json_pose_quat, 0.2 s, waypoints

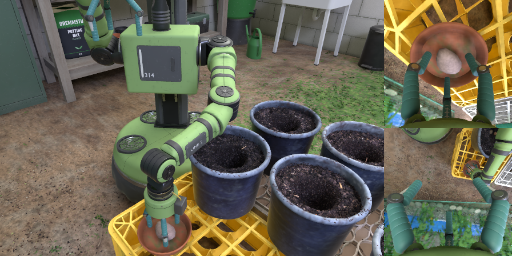R 411 -44 808, 0 0 -100, 0 100 0, 102. L 602 76 343, 0 0 -100, -69 72 0, 74. Camera 1062 189 982, -83 -6 -55, -8 100 0
{"right": {"position": [0.411, -0.044, 0.808], "rotation": [0.001, 0.000, 1.000, 0.001], "gripper": 0.102}, "left": {"position": [0.602, 0.076, 0.343], "rotation": [0.000, -0.373, 0.928, -0.001], "gripper": 0.074}}

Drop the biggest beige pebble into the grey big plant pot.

{"left": {"position": [0.602, 0.076, 0.337], "rotation": [0.001, -0.373, 0.928, -0.001]}}
